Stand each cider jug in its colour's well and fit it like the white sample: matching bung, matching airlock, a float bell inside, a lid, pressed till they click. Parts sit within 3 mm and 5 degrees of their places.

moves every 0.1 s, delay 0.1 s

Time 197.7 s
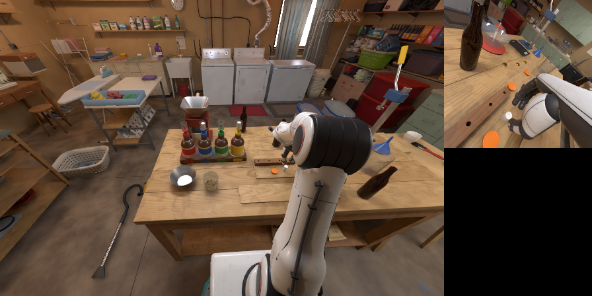C541 R599665403499600500595501533035t521538677i534594678m509594678r486557594l470555584e548545303

hold
hold
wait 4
R499499499
hold
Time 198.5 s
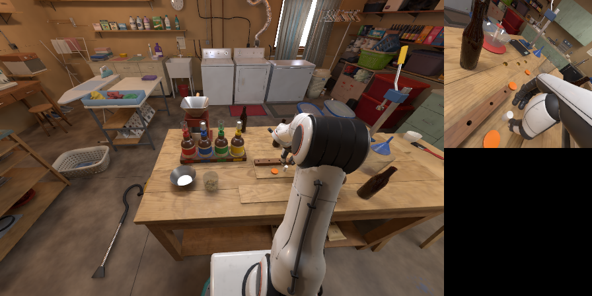C541 R599666404500600500594500533035t521538677i534594678m509594678r486557594l470555584e548545303

hold
hold
R499506500
R499513501
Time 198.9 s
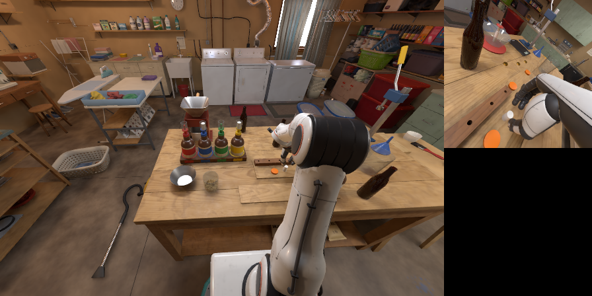C541 R599667404500600500594500533035t521538677i534594678m509594678r486557594l470555584e548545304

R499516501
R499515500t500504500i500497500m500497500
R500509499t500509500i500491500m500491500
R500504498t500502500i500499500m500499500
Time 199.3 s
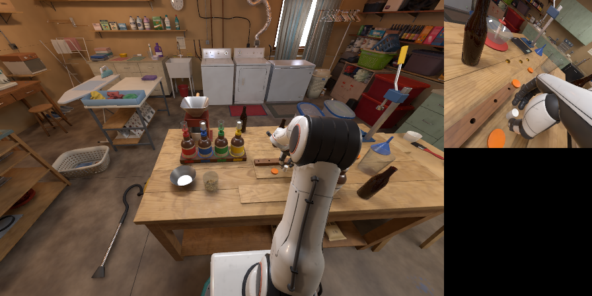C541 R599673404500600500594500533027t521542677i534591678m509591678r486557594l470555584e549547307

R500501498t500505499i499498499m500498499r500501498l501501498
Rt500504500i500495500m500495500r500501500l501500500
Ri500495500m500495500r500500501l500500501
Rt500503500i500495500m500495500
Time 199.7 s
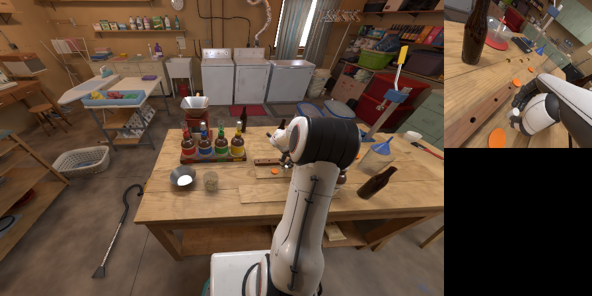C541 R599674404500600500594500533018t522547677i534586678m509586678r486557593l470556584e549547307

Rt500503499i500499499m500499499r500500499
Rr500501496l501501497
R500497499t500505499i500498500m500498500r500500496
R499486499500498500500m500498500r500500496l501501496
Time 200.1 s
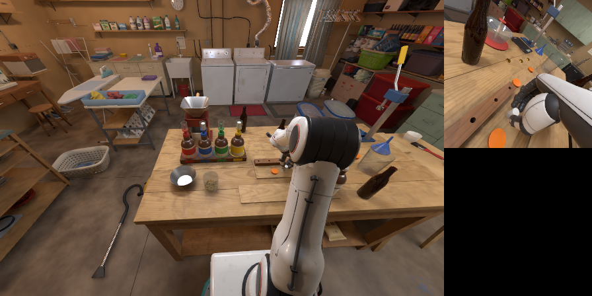C541 R599674404500600500594500533016t522548677i534585678m509586678r486557591l470556583e549547307

R498473499500496500500t500504499r500501496l500500497
R494460499500493500500i499498499l500500497
R488453500500490500500
R479451501500488500500
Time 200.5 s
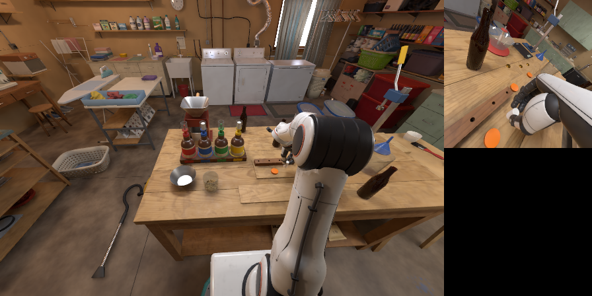C541 R596658404500600500591500542015t522548677i534585678m509585678r486558587l470557579e546542298

R472454501500488500500
R464460502500488500500
R458465502500488501500
R454472502499488501500
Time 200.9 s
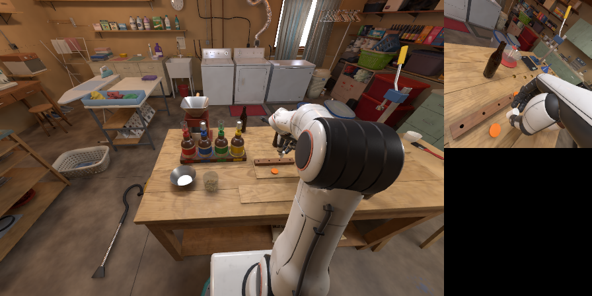C541 R582640406501600501582499558015t522548677i534585678m509585678r486558587l470557578e541537287

R451477502499488501500
R449480504500487501500
R449482504500488501500
R448484504499488501500
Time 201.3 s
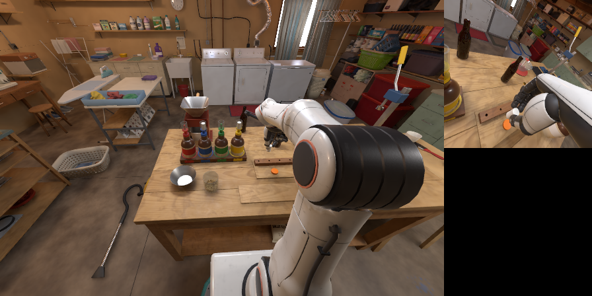C541 R563632407501600501571499570015t522548677i534585678m509585678r486558587l470557578e539536282

R447484505499488502500
R448484507500488502500
R448483508500487501500
R449483508500488501500
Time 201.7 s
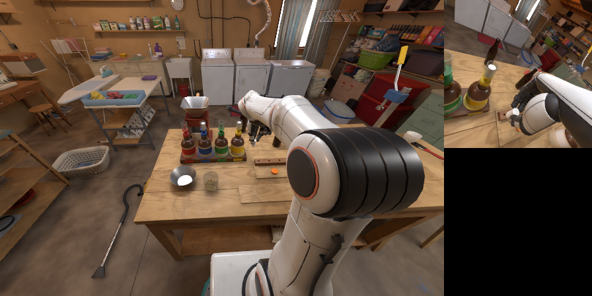C541 R541625410501600500558499582015t522548677i534585678m509585678r486558587l470557578e536535279

R449483509500488502500
R449484509500488502500
R449484510500488501500
R450483511500488501500
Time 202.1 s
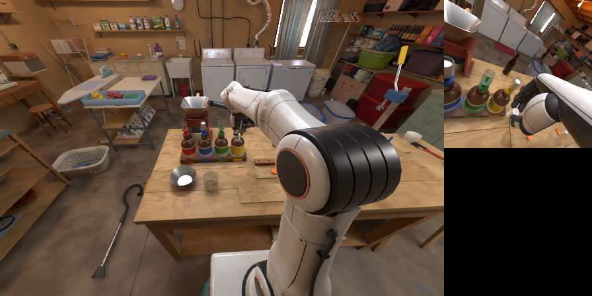C541 R516617414501600500540499591015t522548677i534585678m509585678r486558587l470557578e532536282

R450483511500488501500m500497498r500501499
R450483512500487501500
R451483512500487501500
R451483513500488502500
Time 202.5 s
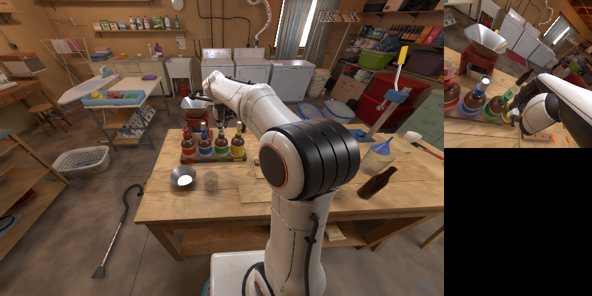C541 R497611419501600500525500597015t522548677i534585678m509585677r486559586l470557578e528537287

R451483513500488502500
R450483514501488502500
R451483514501488501500
R452483514501488501500
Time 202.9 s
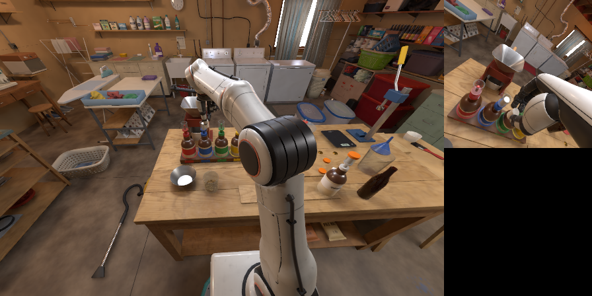C541 R472602426501600500505500600015t522548677i534585678m509585677r486559586l470557578e520544299

R452484514500488501500
R455485514500489502500
R458487514501490502500
R465496512501491501500
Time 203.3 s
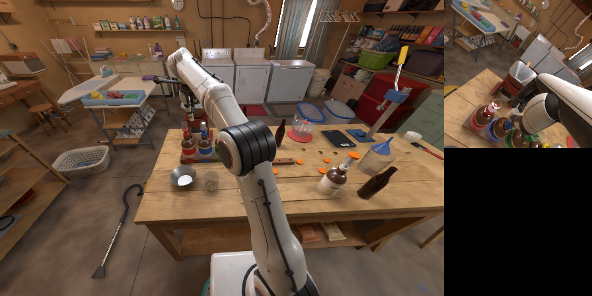C541 R453596432501600499488501599015t522548677i534585678m509585677r486559586l470557578e510554311

R470506510501493501500
R482513507500496502500
R493512502
R500508500501500501500
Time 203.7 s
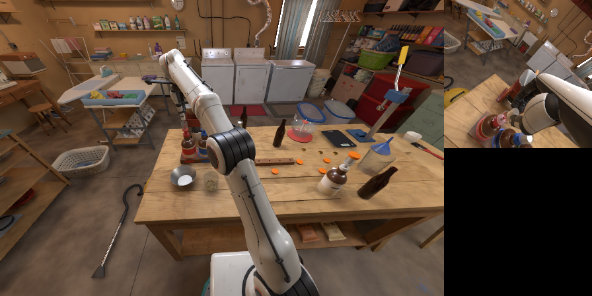C541 R444600435500600499481501598015t522548677i534585678m509585677r486559586l470557578e505561317

R501504499
R501502499
R502500499
hold
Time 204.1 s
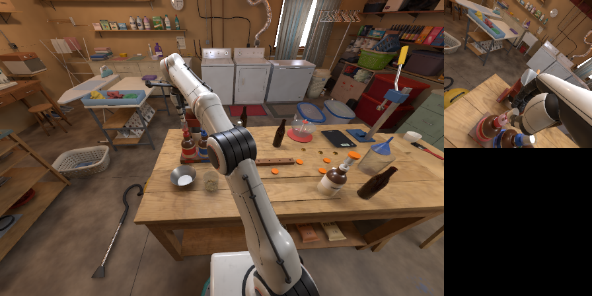C541 R443602435500600500481500598015t522548677i534585678m509585677r486559586l470557578e506560316

hold
hold
Ri500499500m500499500
hold
R502499499
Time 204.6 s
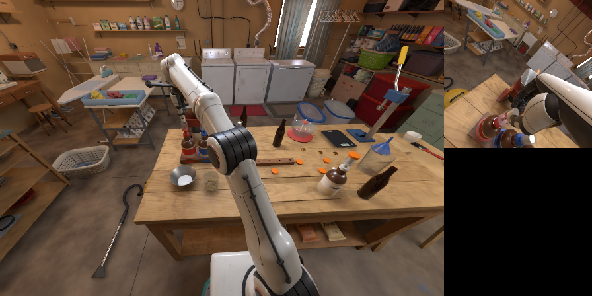C541 R443602435500600500482500598015t522548677i534585678m509585677r486559586l470557578e506560316

hold
hold
R502498498
hold
hold
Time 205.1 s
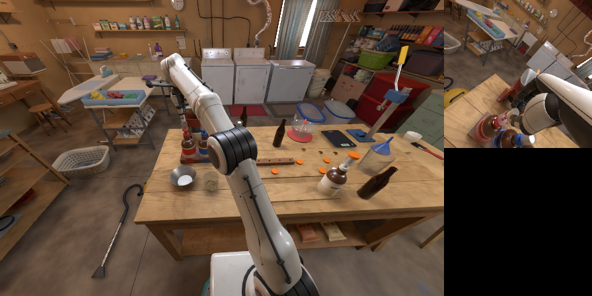C541 R444602435500600500482500598015t522549677i534585678m509585678r486559586l470557578e506560316

hold
R502503499500500502500
R503506499500500503500
R503509500
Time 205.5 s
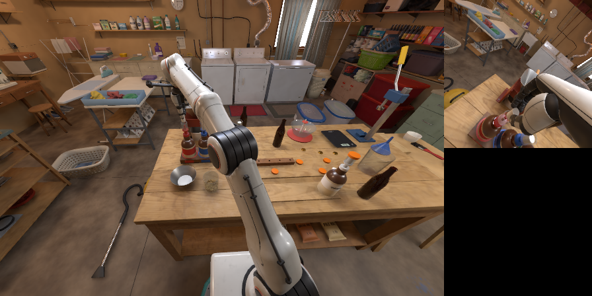C541 R444603435498600500482500598015t522549677i534585678m509585678r486559586l470557578e507558315

R502511500
R501514499
R501514499501500501500
R501509499
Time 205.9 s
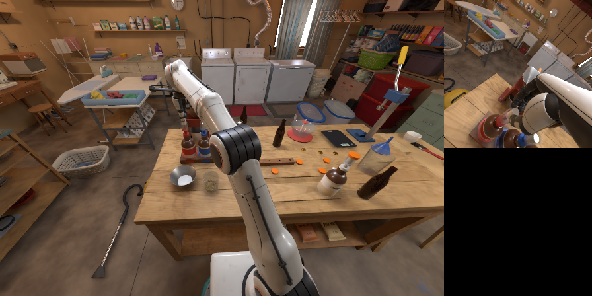C541 R444609435497600500482500598015t522549677i534585678m509585678r486559586l470557578e508557314

R502504499t500503499
R502501499500500500500t500501500i500499500m500499500
Rt500499500i500501500m500501500
Rt500499500i500502500m500502500
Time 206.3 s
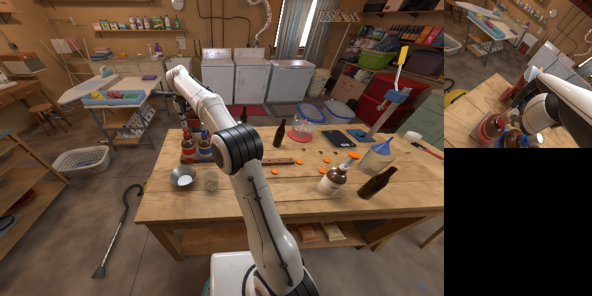C541 R444611436497600500481499598016t522548677i534585678m509586678r486559586l470557578e508557313

R501499498t500498500i500503500m500502500
Rt500497500i500503500m500503500
Rt500495500i500505500m500505500r500499502l500500501
Rm500504500r500498504l500500502
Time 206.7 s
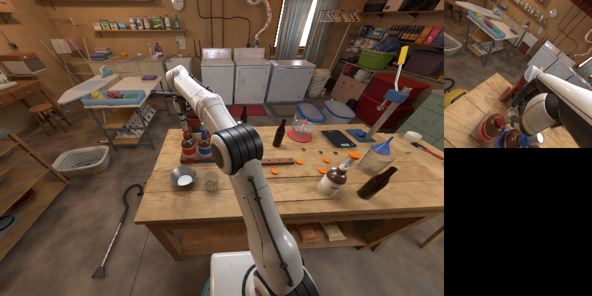C541 R444611435497600500481499598022t521545677i534589678m509589678r486559586l470557578e508557313

Rt500497500m500502500r500498504l500500502
Rr500500503l500500502
R501498499t500498500i500501500m500501500r500500503l500500502
R501494499t500496500i500503500m500503500r500500503l501500502
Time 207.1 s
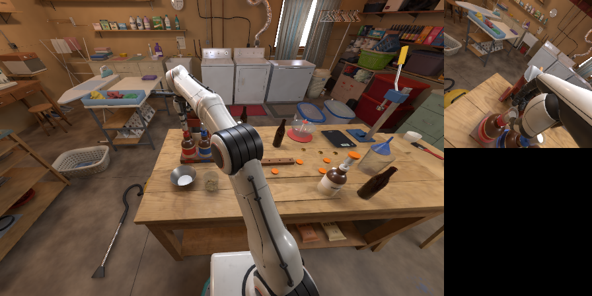C541 R444611435497600500481499598029t521542677i534592678m509592678r486557591l469556581e508557313

R502491499t500497500l501500502
R502493498
Rl500499502
hold
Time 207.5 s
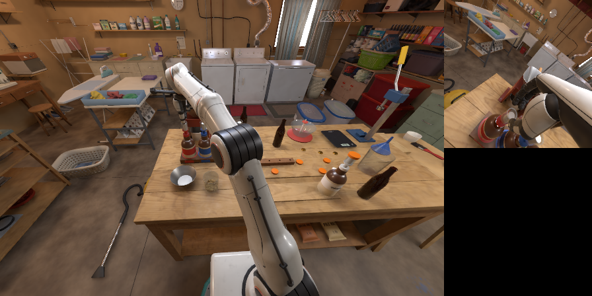C541 R444609435497600500481499598035t521539677i534595678m509595678r486557593l470556584e508557313

hold
R503486499500502500500
R507475497500505500500
R519473492500507500500
R532481487500508500500
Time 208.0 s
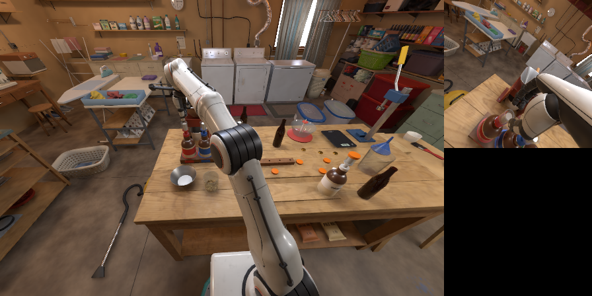C541 R446602435497600501486499599035t521538677i534595678m509595678r486557593l469555585e509555312

R543493484500509500500
R548505482500510499500
R551512482499510499500
R551513482499510499500
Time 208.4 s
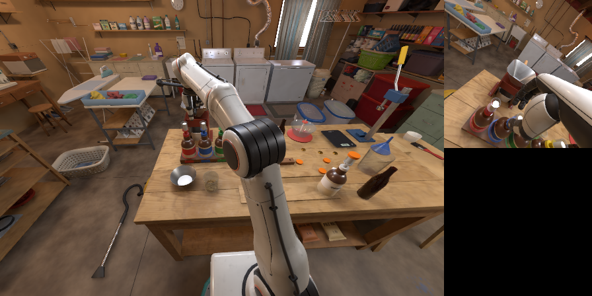C541 R464601429497600501500499600035t521538677i534595678m509595678r486557593l469555585e519544300

R551513483499510499500
R551513483499511499500
R552513484499511499500
R552513484499510499500
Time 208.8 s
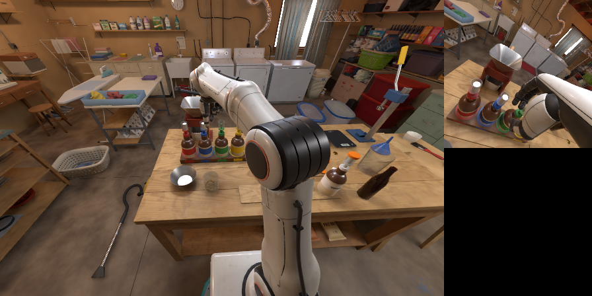C541 R486607422497600501516499599035t521538677i534595678m509595678r486557593l469555585e527538289

R551513485499510499500
R551513485499511498500
R552513486500511498500
R553514486500511499500
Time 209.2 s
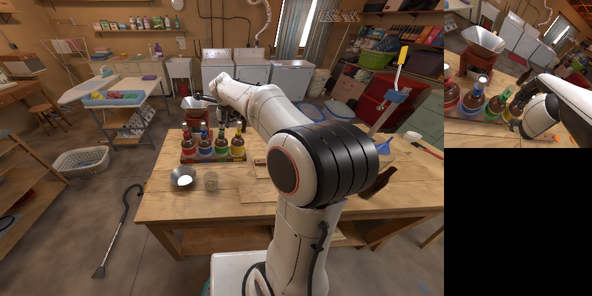C541 R508613416498600501531499595035t521538677i534595678m509595678r486557593l469555585e532535281

R552513487499510499500
R552513488499510499500
R552513489499511499500
R553514489499511498500
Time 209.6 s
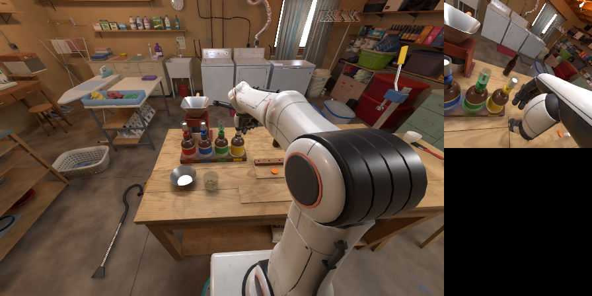C541 R527619411497600502544500590035t521538677i534595678m509595678r486557593l469555585e535535277

R553513490500511498500
R551512490500510499500
R552513490500510499500
R553514491499511498500
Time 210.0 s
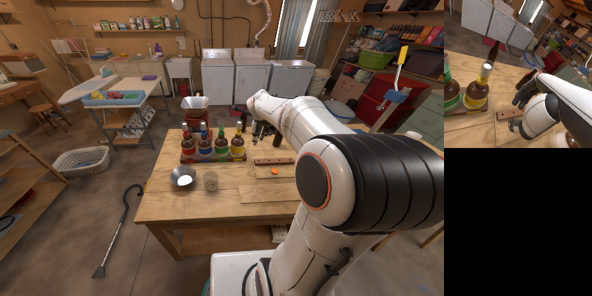C541 R550625407498600501557500582035t521538677i534595678m509595678r486557593l469555585e537534275

R552514492499511498500
R552513493500511499500
R553513493500511499500
R553513493500510498500
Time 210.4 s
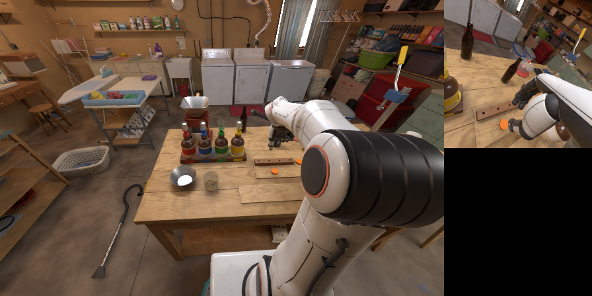C541 R573631403498600501570501572035t521538677i534595678m509595678r486557593l469555585e540535277

R553513494500510498500
R553513495500511499500
R553513496500511499500
R552513496500511498500
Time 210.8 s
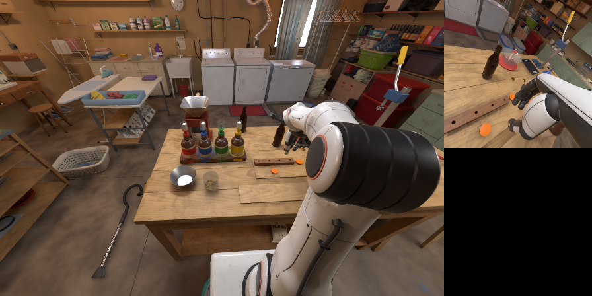C541 R596637401498600501580501560035t521538677i534595678m509595678r486557593l469555585e544536283

R553513496500511498500
R553513497500511498500
R554513498500511498500
R553513498500510499500
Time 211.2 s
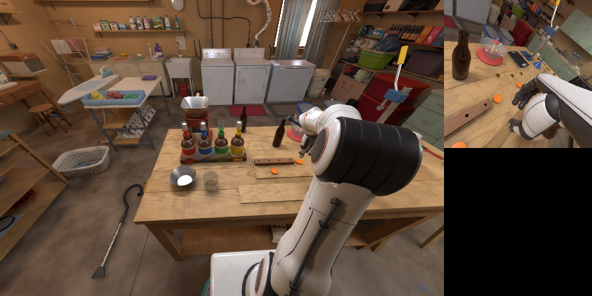C541 R621644399499600500590501544035t521538677i534595678m509595678r486557593l469555585e554541294

R553513498500510499500
R553512499501511498500
R553512500501511498500
R552513500500511498500
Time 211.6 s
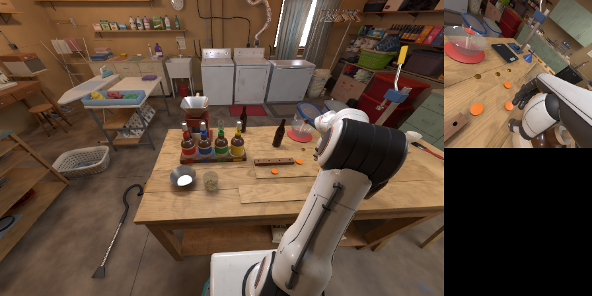C541 R644650399499600500595501530035t521538677i534595678m509595678r486557593l469555585e564549303

R552515501500511499500
R549516501500510499500
R540521501500508498500
R528524501500506498500
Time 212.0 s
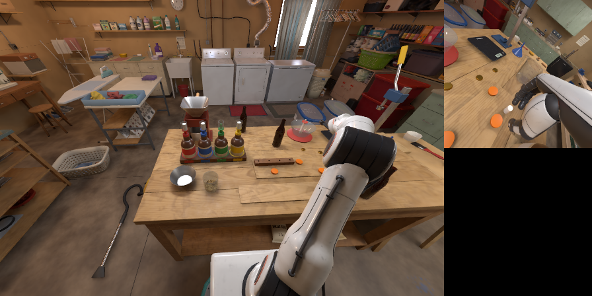C541 R666657399498600500599502515035t521538677i534595678m509595678r486557593l469555585e576560311

R514521500501504498500
R504513500
R499507500
R499503501
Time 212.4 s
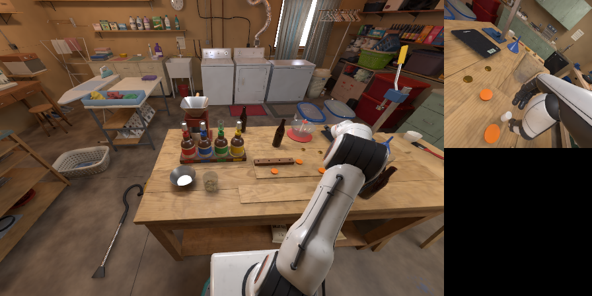C541 R671665399499600500599501510035t521538677i534595678m509595678r486557593l469555585e579564314

R499501500
hold
hold
hold
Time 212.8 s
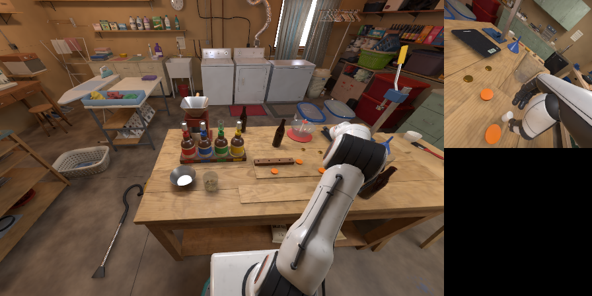C541 R671666399500600500599500510035t521538677i534595678m509595678r486557593l469555585e579565314

hold
R498499499
R497499499
R497498499
R498498499
hold
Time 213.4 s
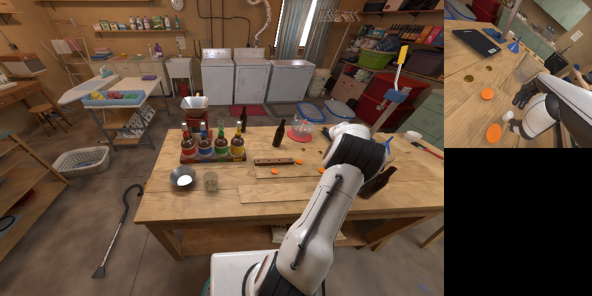C541 R671666400500600500599500510035t521538677i534595678m509595678r486557593l469555585e579564314

hold
R499505500
R499512501
R499517500
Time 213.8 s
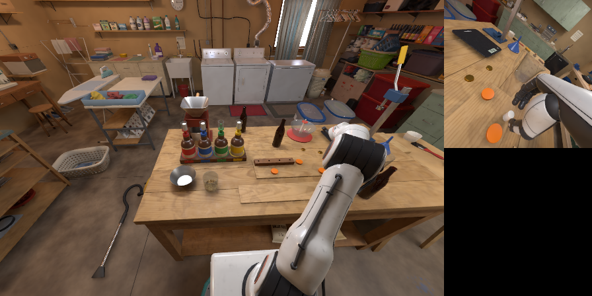C541 R671668400500600500599500510035t521538677i534595678m509595678r486557593l469555585e579565314

R499515499t500503500i500496500m500497500
R499509499t500508500i500490500m500491500
R499503499t500502500i500498500m500499500
Rt500504499i499498499m500498499r500501498l501500498
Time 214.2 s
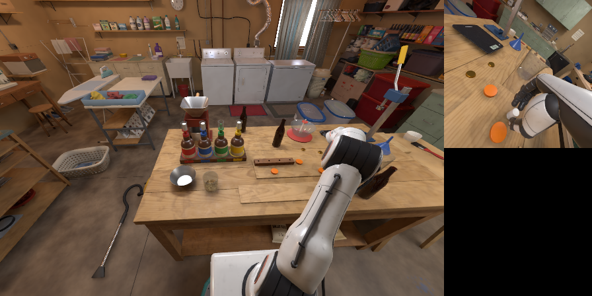C541 R671674400500600500599500510024t521544677i534588678m509589678r486557593l469555585e580567316

Rt500503500i500495500m500495500r500500501l501500500
Ri500495500m500495500
R499499499t500503501i500495500m500495500l500500501
Rt500499500i500498500m500499500
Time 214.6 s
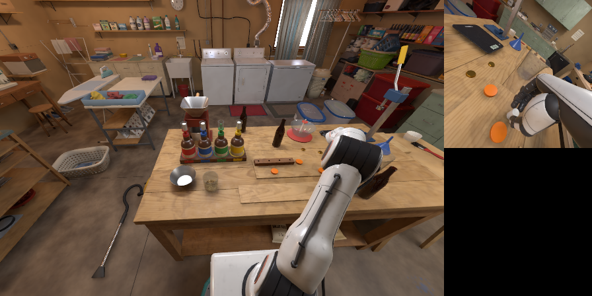C541 R671674400500600500599500510018t521546677i534585678m509586678r486557594l470555584e580567316

Rt500503499i500497499m500498499r499501498l500500498
R499497499i500498499r500500496l500500497
R498486499500499500500t500505499i500498499m500497499r500500496l501500496
R494472499500498500500r500500496l501501497
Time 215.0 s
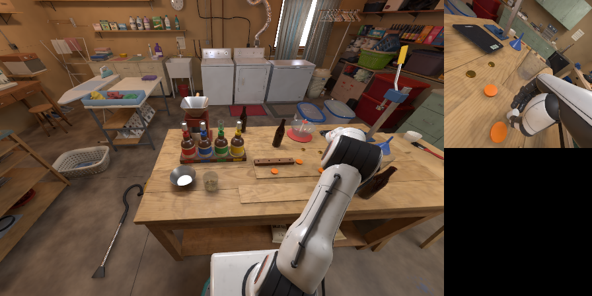C541 R671673400500600500599500510016t521546677i534583678m509585678r486557591l470556582e580567316

R484461501500496500500r500501497l500501497
R473459505500495500500i499498500r500501497l500501498
R462464508500494500500
R454472509499494500500
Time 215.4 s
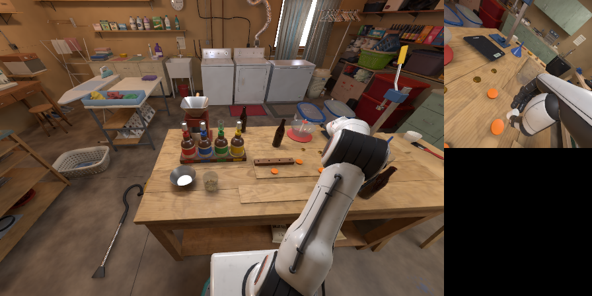C541 R660656403500600501598500518015t521547677i534583678m509584678r486558587l470557578e572557310

R450476510499494500500
R448477511500494501500
R448478510500495501500
R448479510499495501500
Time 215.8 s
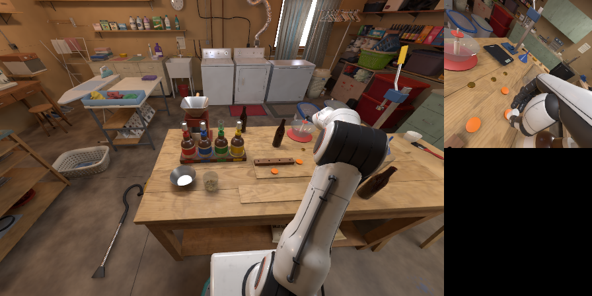C541 R639646407501600501597499526015t521547677i534583678m509584678r486558587l470557578e561549306

R448478511499494501500
R448478510500494502500
R449478510500494502500
R449479510499494501500
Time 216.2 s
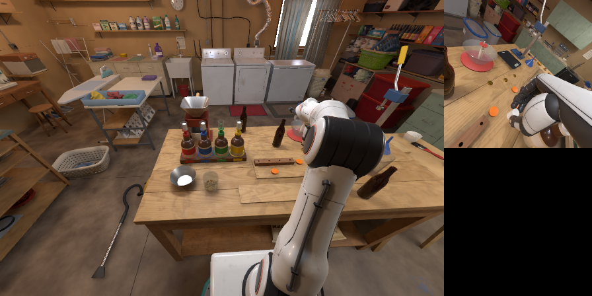C541 R617637412501600501594499534015t521547677i534583678m509584678r486558587l470557578e552544302

R449478511499494501500
R448478511500494501500
R448478511500494501500
R449479510500494501500
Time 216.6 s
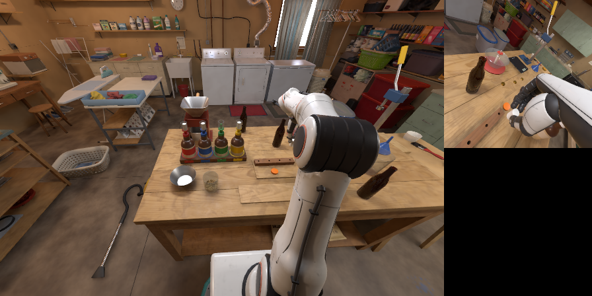C541 R595628417501600500591499542015t521547677i534583678m509584678r486558587l470557578e545542299

R449478511500494502500
R448477510500494502500
R449478510499494501500
R449478511499494501500
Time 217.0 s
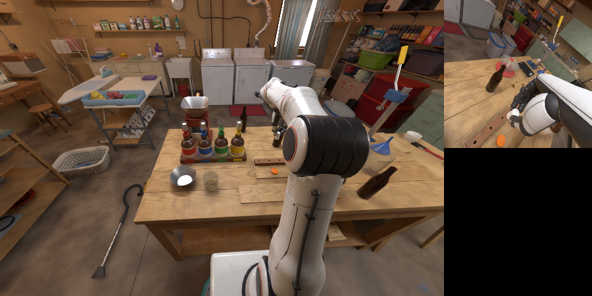C541 R573618422501600500587499550015t521547677i534583678m509584678r486558587l470557578e540541297

R449479511500494501500
R449479511500494501500
R449479510500494501500
R449478511500494501500
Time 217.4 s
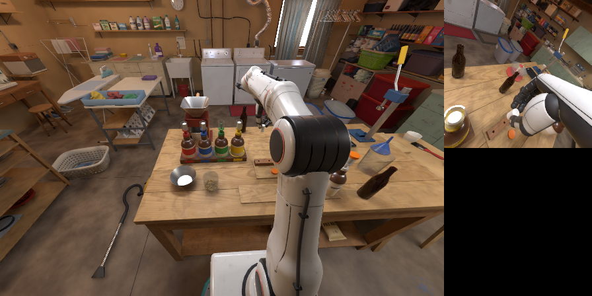C541 R551609427501600500582499557015t521547677i534583678m509584678r486558587l470557578e534542300

R450478510500494501500
R450478510500494501500
R451479510500494501500
R450479511500494501500
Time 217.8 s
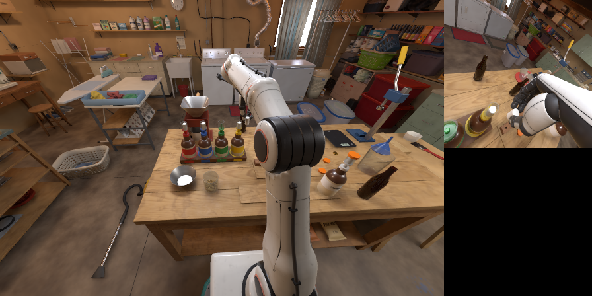C541 R529600432501600500577499564015t521547677i534583678m509584678r486558587l470557578e528545305

R450479511500494501500
R451480510500494501500
R454487509500494501500
R460496508500495501500
